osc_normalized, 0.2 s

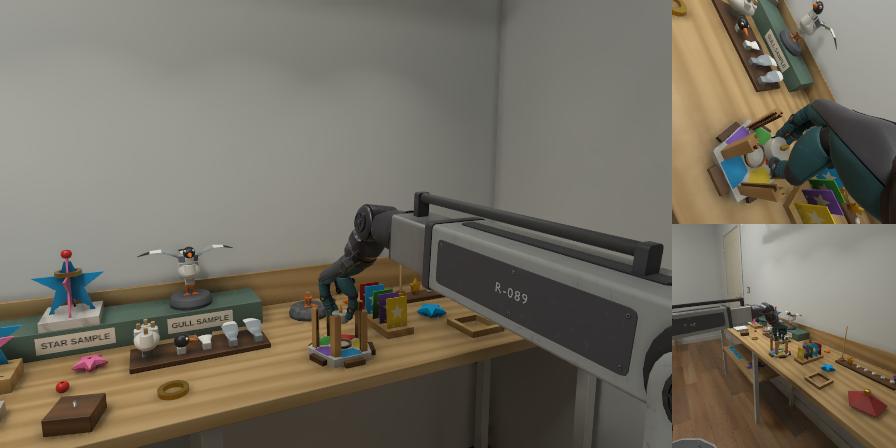R 715 -92 894, 4 -17 -98, 97 25 0, 28, tips 15 25 122, 24 69 123, 6 69 123, -8 29 64, -17 31 57. Base. Camera -6 426 1216, 81 -57 -15, -58 -81 -2

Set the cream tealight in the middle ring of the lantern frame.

[0.000, -0.001, -0.167, 0.000, 0.000, 0.000, 0.72, 0.003, 0.016, -0.004, 0.002, -0.008, -0.001, 0.001, -0.006, -0.004, 0.000, 0.000, 0.000, 0.000, 0.000, 0.000, 0.000, 0.000, 0.000]
